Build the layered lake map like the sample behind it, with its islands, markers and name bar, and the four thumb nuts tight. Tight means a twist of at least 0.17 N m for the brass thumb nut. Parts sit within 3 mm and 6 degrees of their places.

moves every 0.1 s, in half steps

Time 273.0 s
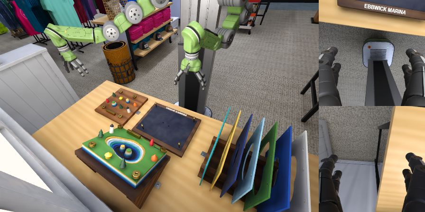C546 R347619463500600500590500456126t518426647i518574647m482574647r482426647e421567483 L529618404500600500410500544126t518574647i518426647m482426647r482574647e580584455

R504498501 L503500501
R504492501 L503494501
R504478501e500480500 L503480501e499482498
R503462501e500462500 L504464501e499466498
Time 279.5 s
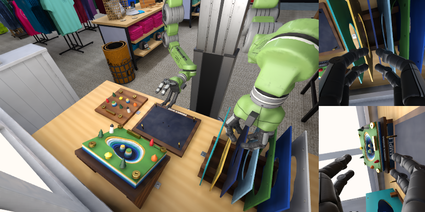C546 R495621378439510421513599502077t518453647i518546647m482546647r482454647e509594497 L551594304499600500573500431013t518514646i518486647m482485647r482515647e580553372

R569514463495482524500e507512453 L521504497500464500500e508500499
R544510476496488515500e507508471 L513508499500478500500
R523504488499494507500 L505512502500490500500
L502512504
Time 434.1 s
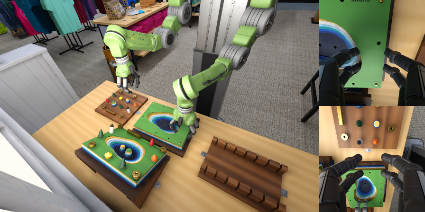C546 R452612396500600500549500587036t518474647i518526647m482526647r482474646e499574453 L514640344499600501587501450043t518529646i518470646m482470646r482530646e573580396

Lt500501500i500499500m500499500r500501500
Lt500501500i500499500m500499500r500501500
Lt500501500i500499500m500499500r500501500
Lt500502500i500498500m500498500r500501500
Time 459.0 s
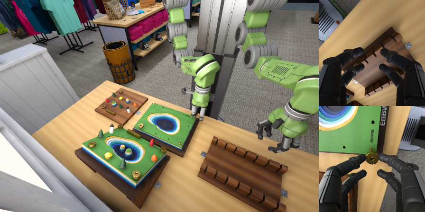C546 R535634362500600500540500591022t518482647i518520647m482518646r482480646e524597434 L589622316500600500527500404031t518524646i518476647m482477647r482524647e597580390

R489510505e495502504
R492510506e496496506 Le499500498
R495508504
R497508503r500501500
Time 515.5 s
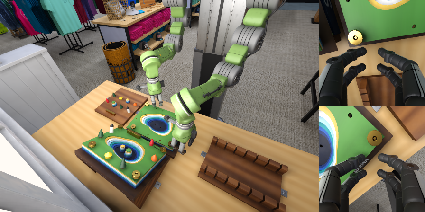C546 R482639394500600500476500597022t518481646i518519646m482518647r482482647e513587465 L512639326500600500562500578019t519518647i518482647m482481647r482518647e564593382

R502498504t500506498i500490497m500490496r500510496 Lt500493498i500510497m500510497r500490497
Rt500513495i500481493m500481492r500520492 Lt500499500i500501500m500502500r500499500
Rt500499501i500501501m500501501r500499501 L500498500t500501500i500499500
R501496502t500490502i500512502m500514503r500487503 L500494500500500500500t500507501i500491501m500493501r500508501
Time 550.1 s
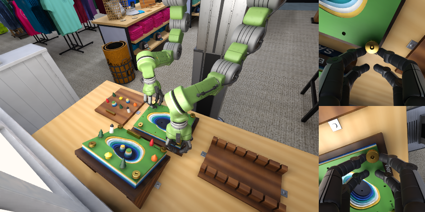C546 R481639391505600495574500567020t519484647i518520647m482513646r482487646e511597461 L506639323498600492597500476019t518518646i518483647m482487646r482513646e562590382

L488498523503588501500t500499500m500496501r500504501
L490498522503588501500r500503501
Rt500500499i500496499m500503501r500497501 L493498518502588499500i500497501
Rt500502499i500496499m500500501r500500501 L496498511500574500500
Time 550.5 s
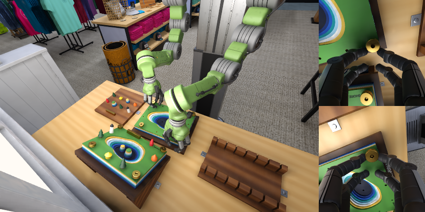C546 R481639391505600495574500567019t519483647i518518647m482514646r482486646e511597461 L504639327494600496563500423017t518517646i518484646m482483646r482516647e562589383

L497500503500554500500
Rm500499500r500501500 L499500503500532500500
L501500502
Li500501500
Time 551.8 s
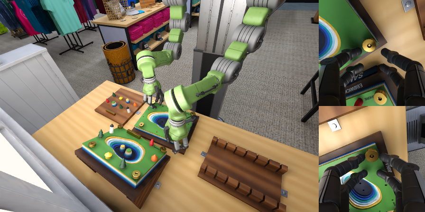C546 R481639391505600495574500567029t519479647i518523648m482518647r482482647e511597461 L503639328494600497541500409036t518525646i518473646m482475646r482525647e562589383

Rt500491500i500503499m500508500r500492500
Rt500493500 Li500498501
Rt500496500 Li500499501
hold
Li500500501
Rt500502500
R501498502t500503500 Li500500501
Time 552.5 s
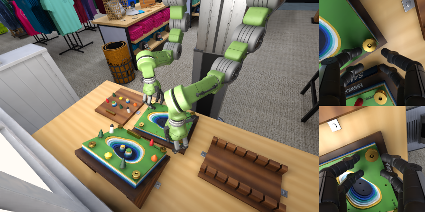C546 R481639391505600495574500567039t519470647i518525647m482525647r482475647e511598461 L503639328494600498541500409035t518525646i518473647m482475646r482525647e562588383

Rt500503500 Li500500501
Rt500503500
Li500501500
L501500502
R503498501 L501500506
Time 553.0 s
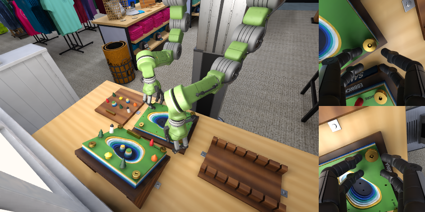C546 R481639391505600495574500567035t519475647i518525647m482525647r482475647e511597461 L503638328494600498541500409035t518525646i518474647m482475646r482525647e562588383

L500498509i500501500
R502496504 L502498510
R500496504 L506498508
R498498505 L512498508
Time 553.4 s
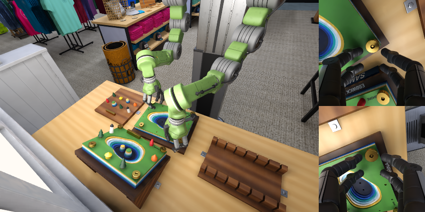C546 R481638391505600495574500567035t519475647i518525647m482525647r482475647e511597461 L503638329494600497541500409033t518525646i518475647m482475646r482525647e562589384

R498500505 L515498509
R500500504 L513498505
L508498503
L503500503
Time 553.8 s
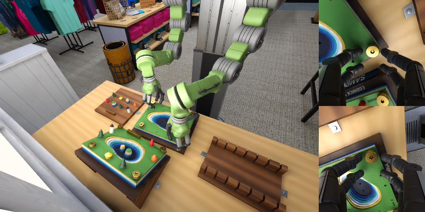C546 R480638392505600495574500567035t519475647i518525647m482525647r482475647e511597461 L506638330494600497541500409034t518525646i518475647m482475646r482525647e564590385

R501502502
R501504502 L503502501
R501504502 L503504501
L503506501
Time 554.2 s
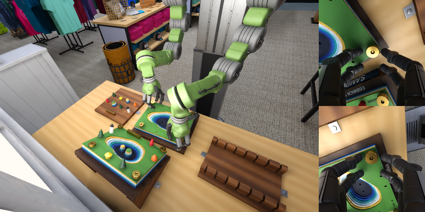C546 R480639392505600495574500567034t519475646i518525647m482525647r482475647e511598462 L506639330493600497541500409034t518525646i518475647m482475646r482525647e564591385

hold
R501504502
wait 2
R501502502 L503504501
R501502502503500501500 L503502501501500497500
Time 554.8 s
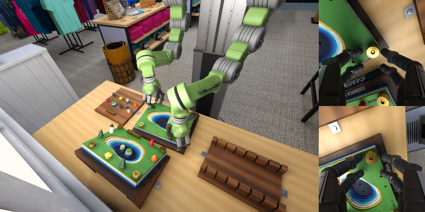C546 R480639392505600494574500567034t519475646i518525647m482525647r482475647e511598462 L506639330494600498541501409033t518525646i518475646m482475646r482525647e564590385

R501500502503500503500t499500500 L503500501500500496500
R501498502503500503500t500502500i500497500m500497500r500503500 L503498501500500496500t500498501i500502500m500503500r500497500
Rt500504500i500495500m500495500r500505500 Lt500496501i500505500m500505500r500495500
R501498502503500501500t500504500i500495500m500495500r500505500 Li500505500r500495500
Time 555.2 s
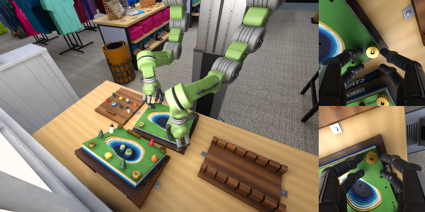C546 R480639392503600497574500567031t518477646i518523647m482523647r482477647e511597461 L506639330496600499541500409030t518523647i518476647m482477646r482523647e563589384

Rt500504500i500495500m500495500r500505500 L502498504500500500500t500495500i500505500m500504500r500495500
Rt500504499i500494498m500494498r500506498 Lt500495498i500506498m500506498r500493498
Rt500514495i500479492m500479492r500521492 Lt500486495i500518493m500518493r500482493
Rt500502500i500495499m500496499r500504499 L501498502t500498499i500501500m500501500r500500501
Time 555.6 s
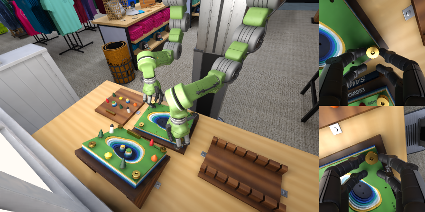C546 R480639392503600498574500567020t518482646i518518646m482514644r482486644e511597461 L506639330496600499541500409020t518519646i518483645m482486644r482514645e563589384

Rt500509497i500485495m500490496r500510496 Lt500496499i500503500m500500501r500499500
Rt500515494i500477490m500488494r500512494 Lt500492497i500509497m500501500r500498499
Rt500511496i500482493m500492497r500508497 Lt500490496i500513495m500508497r500491496
Rt500507497i500488495m500499500r500501500 Lt500492497i500509497m500505498r500495498
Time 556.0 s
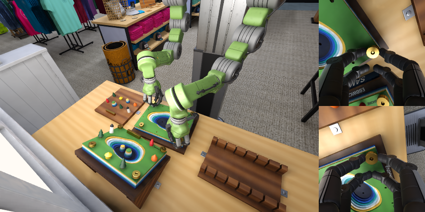C546 R480639392503600498574500567019t518483646i518517646m482506642r482494642e511597461 L506639330496600499541500409020t518519646i518483646m482490644r482509643e563589384

Rt500504498i500492497m500503502r500497502 Lt500494498i500506498m500499500r500501500
Rt500503499i500494498m500505502r500495502 Lt500495499i500504499m500495502r500505502
Rt500502499i500496498m500506502r500494502 Lt500496499i500503499m500494502r500506502
Rt500501500i500497499m500506502r500494502 Lt500496499i500502499m500495502r500505502
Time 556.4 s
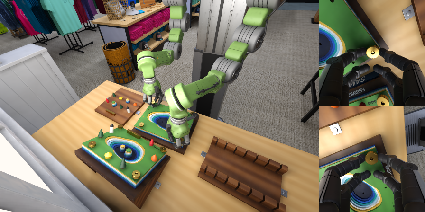C546 R480639392503600498574500567021t518482646i518518646m482511644r482489644e511597461 L506639330496600499541500409021t518520647i518483646m482487644r482512644e563589384

L503498501500502500500t500497499i500501500m500496501r500504502
R501498502500506500500t500504499i500492498m500499500r500501500 L503498501500510500500t500496499i500502500m500498501r500502501
R500498500500516500500t500507498i500488497m500494498r500506498 L501498502500522500500t500495499i500505499m500501500r500498500
R499498498500526500500i500488496m500493497r500507497 L500498504500536500500i500506498m500502499
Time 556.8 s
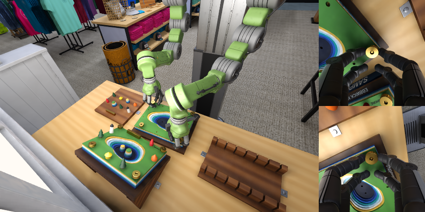C546 R480639392502600497579500561020t518482646i518518646m482510644r482490644e511597461 L506638331496600499531501405021t518518647i518481647m482485645r482513645e563589384

R497498499500530500500t500507498i500489497r500505499 L501498508500548500500
R497498499500526500500t500505499i500492498m500500501r500499501 L501500508500552500500t500498499i500505498m500500501r500501500
R500500500500520500500t500504499i500494498m500504502r500496502 L501500508498552501500i500504499m500498501
R500500500500512500500t500502499i500495498m500505502r500495501 L501498508498552501500i500503499r500503501
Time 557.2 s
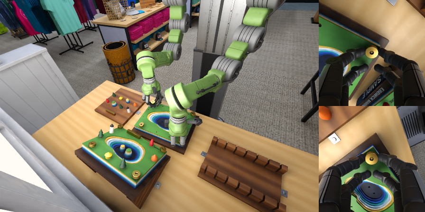C546 R479639392502600497589500546020t518482646i518518647m482510644r482490644e511598460 L506639332496600500493500400021t518518646i518481646m482485646r482513645e563589385

Ri500496499m500505502r500495502 L502498510500552500500t500499500
Rt500502499i500497499m500504501r500496501 L503500507500542500500m500498501r500502501
Rt501501500m500503501r500497501 L502498505500530500500i500503500
L503498503500516500500
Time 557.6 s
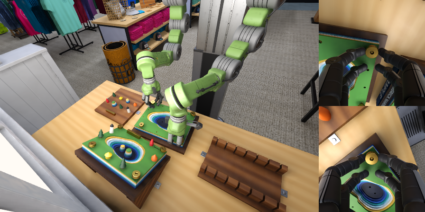C546 R479639392502600497589499546021t518481646i518519647m482514645r482486646e510598460 L506638333497600501466500406022t518519647i518481647m482484646r482515646e563588385

Ri500497500m500502501 Lr500501500
Rr500499501 Li500502499
Ri500498500
Rt500503499i500496498m500499499r500501499 Lt500498499i500505498m500501499r500499499
Rt500507498i500489496m500492497r500508497 Lt500494498i500511496m500507497r500493497
R503498501t500512496i500482493m500485494r500515494 L501498502500502500500t500490496i500517494m500513495r500487495
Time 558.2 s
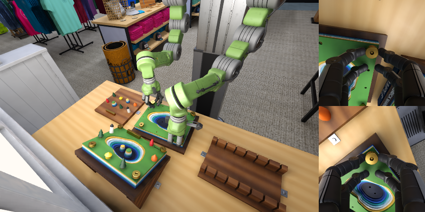C546 R479639392502600497589499546020t519482646i518518646m482512645r482488645e510598460 L506639333497600502465500406020t518518646i518482646m482487645r482512644e563588385

Rt500516493i500476489m500481491r500519491 Lt500485494i500524490m500519492r500481492
Rt500515494i500478491m500487494r500513494 L501498502500502500500t500484494i500525489m500516493
R501498502498508501500t500513495i500481493m500493497r500507497 L502498504500512500500t500486495i500521491m500508496r500492496
R500498500498516501500t500510496i500485494m500496499r500503499 L502498505500524500500t500489496i500517493m500504498r500496498
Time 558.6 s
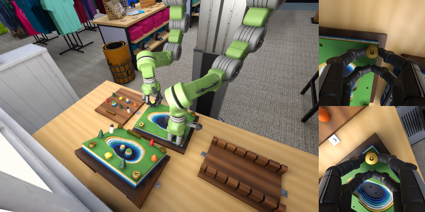C546 R479639392502600496591500542019t519482646i518517646m482506642r482494642e511598460 L506639334497600502459500409019t518517646i518482646m482494642r482505642e563588385

R498498501500524500500t500509497i500487496m500498500r500502500 L505498506498540501500t500492497i500514495m500501500r500499500
R497498499500530500500t500508498i500489497m500500501r500500501 L506498508498552501500t500494498i500511496m500498501r500502501
R497498499500528500500t500507498i500490497m500501501r500499501 L506498508500558500500t500495498i500509497m500497501r500503501
R498500501500520500500t500506498i500491497m500502501r500498501 L507498506500560500500t500496498i500508497m500496501r500504501
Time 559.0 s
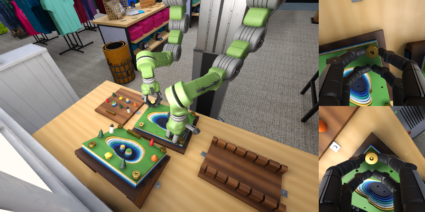C546 R478639391501600496597500524020t519482647i518518647m482507644r482493644e510599460 L507639335498600502428500431020t519518647i518482646m482491644r482508643e564587386

R500500500500512500500t500505498i500493498m500503501r500497501 L509498505500560500500t500496499i500507498r500504502
Rt500504498i500494498m500504501r500496501 L509498505500558500500t500495498i500511496m500501500r500500501
Rt500503499i500495499m500504501r500496501 L509498505500558500500t500491497i500516494m500506498r500494498
Ri501496499m500504501r500496501 L509498505500560500500t500489496i500519493m500509497r500490496
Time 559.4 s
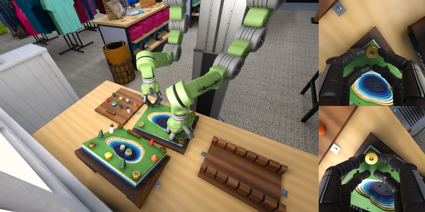C546 R478639391501600496598500521021t519481647i518518647m482511645r482489645e510599460 L509639336499600503405500468020t519518646i518482646m482492643r482507643e565586387

Rt500505499i501494498m500501500r500499500 L510498502500560500500t500490497i500517494m500506498r500493497
Rt500507498i501490497m500496499r500504499 L510498502501556502500t500492497i500514495m500501499r500498499
Rt500508497i501489496m500494498r500506498 L507498501500546500500t500494498i500511496m500498500r500502500
Rm500496499r500504499 L505500502500534500500t500496498i500508497m500496501r500504501
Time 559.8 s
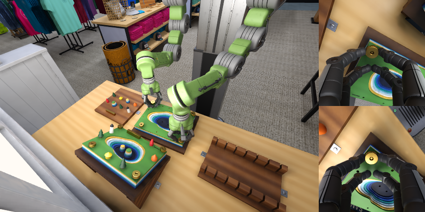C546 R478639391501600496598500521020t518482647i518518647m482508644r482492644e510599460 L510639336500600504400500504020t519518647i518482646m482492643r482507643e566585387

Rt500506498i501492497m500499500r500501500 L503498501500518500500t500497499i500507498m500495502r500505502
Rt500505499i501493498m500503501r500497501 Lt500496499i500508497m500497501r500502501
Rt500504499i501495498m500504501r500496501 Lt500493498i501514495m500503499r500497499
Rt500503499i501495499m500504501r500496501 Lt500490497i501517494m500508497r500492497
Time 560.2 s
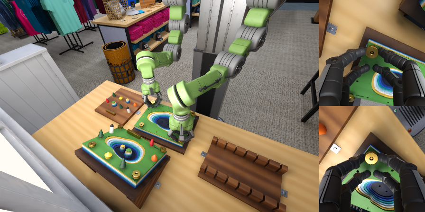C546 R478639391501600496598500521021t518481647i518518647m482510645r482489645e510599460 L510639336500600504400500509020t519518647i518482646m482490644r482508644e566584387

Ri501496499m500504501r500496501 L503500501498502501500t500491497i501516494m500506498r500494498
R501498502500506500500i501496499 L503498501498510501500t499493497i501513495m500502499r500498499
R499498503500516500500t500505498i501493498m500499500r500501500 L505498502500520500500t499495499i501510497m500498501r500502501
R498500501500526500500t500508498i501490497m500495499r500505499 L507498501500534500500t500497499i501508498m500496502r500504502
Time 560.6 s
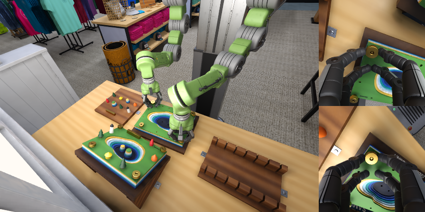C546 R478639391501600496599500514021t518481647i518518647m482512645r482488645e510600460 L511639336501600504402500520020t518518647i518482646m482492643r482507643e566584387

R498500501500530500500t500509497i501487496m500492497r500508497 L508498499500542500500t500497499i501506498m500495502r500505502
R498498501500528500500i501487496 L508500499500546500500t500498499i501505498m500495501r500505501
R498498501500522500500t500507498i501490497m500499500r500501500 L506500499500546500500i501504498m500495501r500505501
Rt500506498i501493498m500503501r500497501 L506498499500538500500m500497501r500503501
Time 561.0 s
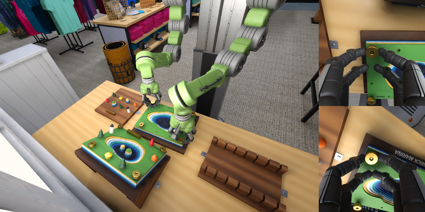C546 R477639391500600496600500496020t518481647i518518647m482508644r482492644e510600459 L512639336502600503414500550021t519518647i518481646m482486645r482513645e566583387

Rt500505498i501494498m500504501r500496501 L504498500500526500500t500494498i501510497m500503499r500497499
Rt500504498i501495498m500504501r500496501 L503500501500514500500t500490496i501516494m500510496r500490496
Rt500504499i501496499m500504502r500496502 Lt500491497i501514495m500508497r500492497
Ri501495499m500502501r500498501 Lt500493498i501512496m500503499r500497499
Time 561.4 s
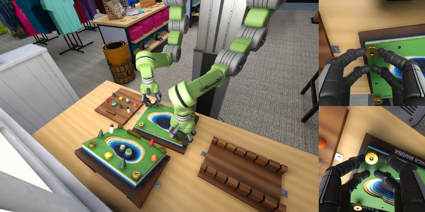C546 R477639391500600496600500496021t518481647i518518647m482512646r482488646e510600459 L512639335502600503419500558020t519518646i518482646m482492643r482507643e566583387

Rt500507498i501490497m500497499r500503499 Li501513496m500501500r500499500
R501500502500504500500i501491497m500497499r500503499 L503498501500502500500t499492497i501514495
R501500502500514500500t500505498i501493497m500499499r500501499 L503498501500510500500i501513495m500502499r500498499
R498498501500526500500i501495499m500502501r500498501 L504498500500520500500i501513495r500499499
R496498502500540500500t500503499i501497499m500503501r500497501 L506498499501532502500t500496499i501507498m500497501r500503501
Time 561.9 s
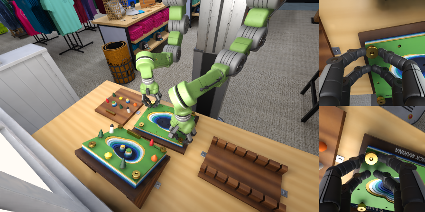C546 R477639391500600496599500486019t518482647i518517647m482510645r482490645e510601459 L513639335502600503423500564018t518517646i518483646m482493643r482506643e566582387

R495498502500550500500t500503499i501497499m500503501r500497501 L507498497501542502500t500497500i501506499m500495502r500505502
R495500504500546500500 L507498497498548501500i501506499
R497498503500534500500t501502500 L505498498498546501500t500497499i501505499
R499498503500518500500i500496499 L504500498500538500500i501505499
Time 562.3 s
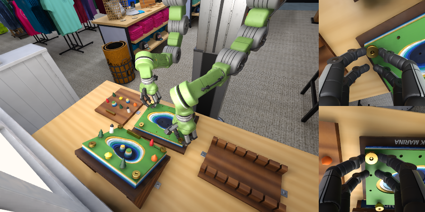C546 R475639391499600497590500456020t518482647i518517647m482513646r482487646e509602458 L514638334502600502448500585018t518518647i518483646m482488645r482511645e567581388

Rt501505498i500494498m500498499r500502499 L504500498500526500500i501506498
Rt500505498 L502500499500514500500t500497499i501505498m500499501r500501501
Rt500504499i500495499m500499500r500501500 Li501504499m500498501r500502501
Rt500505498i500494498m500499500r500501500 Li501505499
